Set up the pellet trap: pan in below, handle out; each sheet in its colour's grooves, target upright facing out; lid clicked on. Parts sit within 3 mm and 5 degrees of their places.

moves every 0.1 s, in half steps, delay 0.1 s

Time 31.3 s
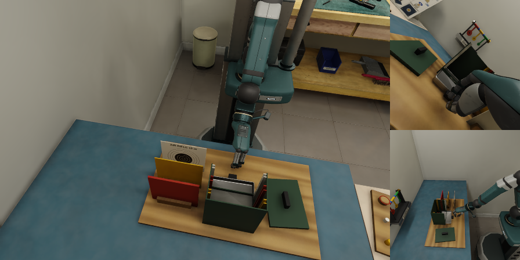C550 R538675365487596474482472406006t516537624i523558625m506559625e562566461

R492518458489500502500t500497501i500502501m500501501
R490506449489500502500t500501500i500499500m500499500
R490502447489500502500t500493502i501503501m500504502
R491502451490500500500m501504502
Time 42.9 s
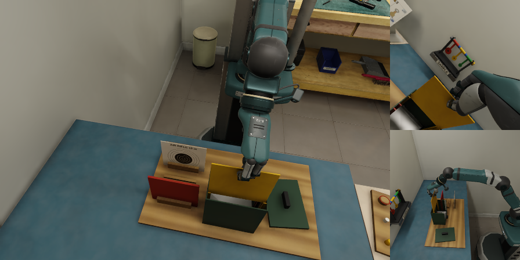C550 R528613319489599493486492401000t516540623i524553625m506552625e556578436

hold
R502518502
R504542503498500500500
R504560501496500501500
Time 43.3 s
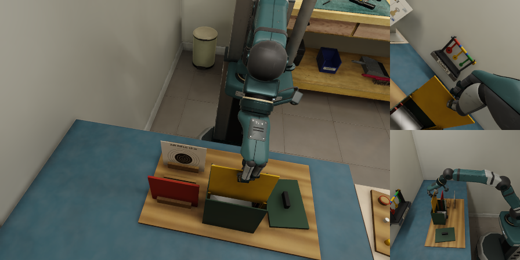C550 R529616319489599493486492401000t516540623i524553625m506552625e556578436

R504562503489500502500
R501562504479500504500
R503554507468500508500
R502552509464500509500
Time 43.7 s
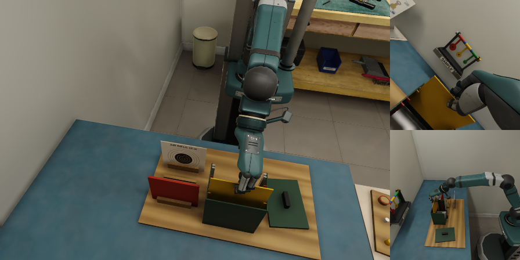C550 R529630319487597482487480403000t516540623i524553625m506552625e558575441

R503550507464500509500
R501548506464500507500
R501544506468500508500
R501534504476500505500
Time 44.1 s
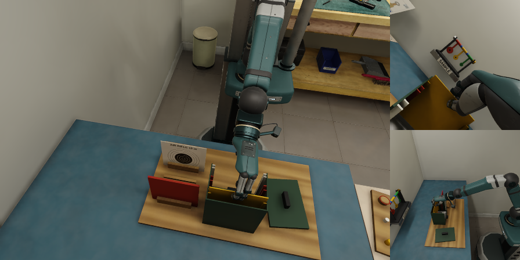C550 R529641319481588457489454412000t516540623i524553625m506553625e559572446

R500524502485500503500
R500510500t502516494
hold
hold
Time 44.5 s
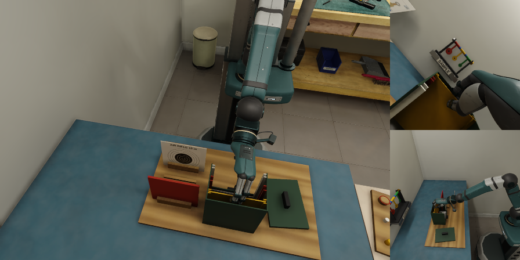C550 R529646319479584449490447416000t516540623i524554625m506553625e558572445

hold
Rt502516493
R500500502t501508497i499496498m500495497
R502500502t500500501i500499500m500499500
R501498504t500498500i500502500m500502500
R501496504t500496500i500504500m500504500
Rt500496499
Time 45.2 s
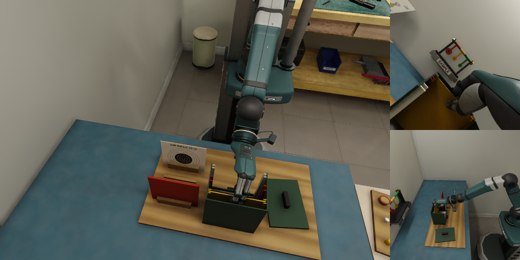C550 R529646320479583449490446416002t516538624i525556626m506555626e559572445

Rt500497500
Rt500499500i500501500
Rt500501500
hold
R500488502t500495501i500506500m500507500
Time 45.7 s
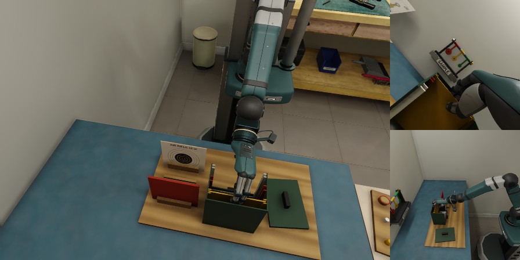C550 R529645320479583449490446416008t516535623i524559626m506558626e559572445

R501468504t500493501m500507499
R484452509507504497500
R454450515517508495500
R425456520528514493500
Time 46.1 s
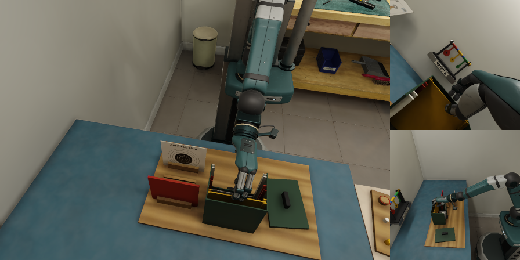C550 R528640321479585451488448415019t515530624i524564625m506564625e559571448

R408470522535516489500
R400488523535518487500
R397506524535518487500
R399524525535516487500
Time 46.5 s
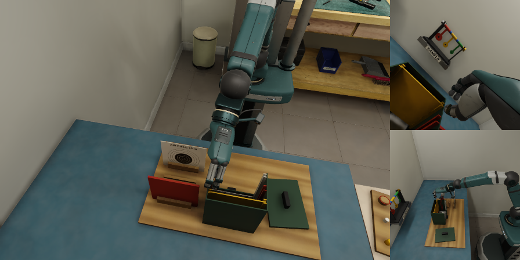C550 R510633326482595474475470408021t515529624i524565626m506565625e554572448

R408540522531514488500
R425544518525512489500
R446538514518508491500
R467526510509504496500
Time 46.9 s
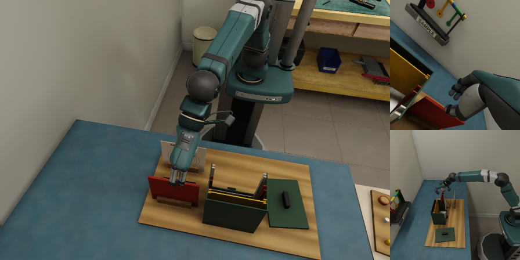C550 R492641332490599498464495407021t515529624i524565626m506565625e545579439

R487512505502502498500
hold
hold
hold
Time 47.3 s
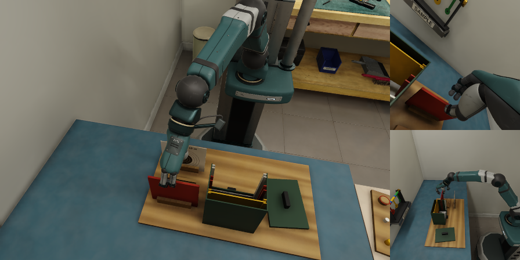C550 R488644333492600503461500408021t515529624i524565626m506565625e542582437

R500520500
R500538500
R500542500
R500532500
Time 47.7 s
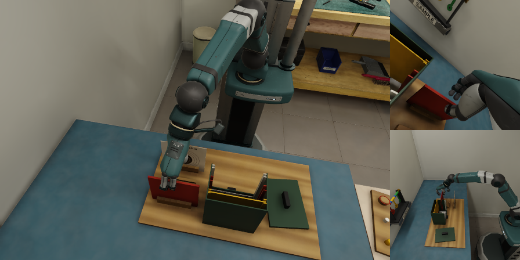C550 R488650333492600503461500408021t515529624i524565626m506565625e542582436

R500518500
hold
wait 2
R500500500t500505500i499494500m500496500
hold
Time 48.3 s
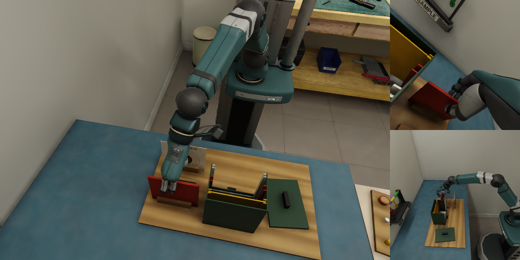C550 R488653333492600503461499408021t515529624i524565626m506565625e542583436

Ri500494500m500496500
Rt500504500i500494500m500495500
Rt500504500i500494500
Ri500494499m500495500
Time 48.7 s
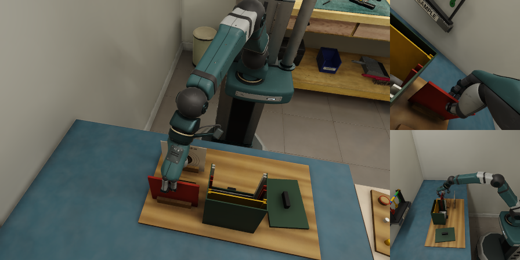C550 R488653333492600503461499408010t516534624i524558626m506560625e542583435

Rt499504500i500495499m500495500
Rt499499500i500497500m500498500
Rt500505498i499498499m500499499
Rt501511496i498496498m500497498
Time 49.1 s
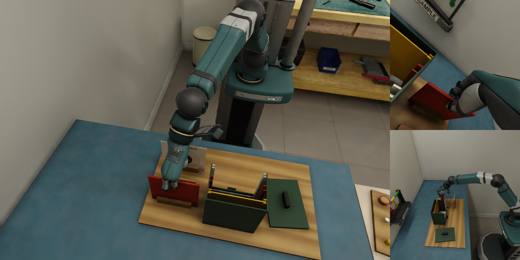C550 R488653333492600503461499408004t515535625i524553626m507556626e542583436

Rt502515495i498495497m499495497
Rt502513496
Ri499494498
hold
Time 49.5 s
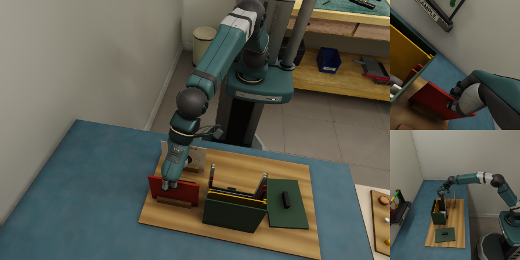C550 R488653333492600503461499408002t515538624i523553625m506556625e542583435

hold
R500476500
R500450502
R500424502
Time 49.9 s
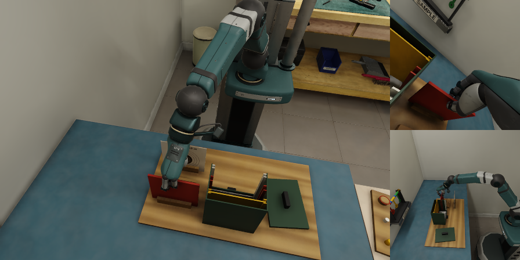C550 R488650333492600503461499408002t515538624i524553625m506556625e542582436

R500408500
R500402500
R500400500
R500398500
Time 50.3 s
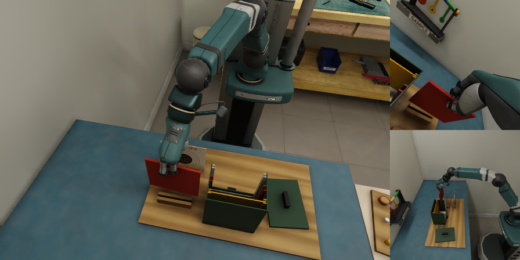C550 R488630333492600503461499408002t515538624i524553626m506556625e543581437

R502400500
R516408499500498500500
R535420497500496500500
R565448493498492498500
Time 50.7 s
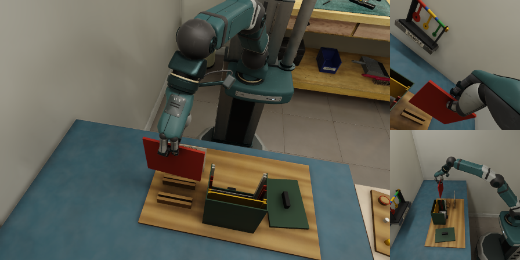C550 R490609333492600502462499407002t515538624i524553626m506556625e542583435

R588480489498490498500
R598498489496490497500i498492497
R598506489496490497500
R598510489498488498500
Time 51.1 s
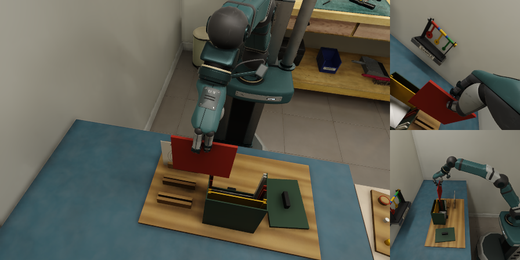C550 R509605331494600500469498405002t515538624i524553626m506556625e549579437

R596510489498488498500
R579506491498490498500
R558504493498494498500
R531502496
